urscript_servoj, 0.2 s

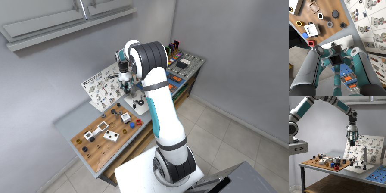R joints 5 35 87 1 58 58, 659 -43 260, 1 1 -100, 46 -89 -1, 33, tips 0 -25 146, 22 -5 145, 15 18 145, -16 20 146, -27 -9 147. Torso joints 721. Base. Camera 12 149 904, 58 -31 -75, -48 -88 0
servoj([0.0790, 0.6107, 1.5205, 0.0171, 1.0038, 1.0088])
rq_move(202)
set_thumb([0.000, -0.025, 0.146])
set_index([0.022, -0.005, 0.145])
set_middle([0.015, 0.018, 0.145])
set_ring([-0.016, 0.020, 0.146])
set_little([-0.027, -0.009, 0.147])
set_torso([0.721])
set_base([0.000, 0.000, 0.0000])

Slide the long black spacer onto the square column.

servoj([0.1259, 0.7035, 1.3303, 0.0141, 1.0985, 0.9824])
rq_move(225)
set_thumb([0.000, -0.004, 0.134])
set_index([-0.002, -0.009, 0.132])
set_middle([-0.009, 0.008, 0.132])
set_ring([0.003, -0.002, 0.128])
set_little([0.004, 0.000, 0.128])
set_base([0.000, 0.000, -0.0001])
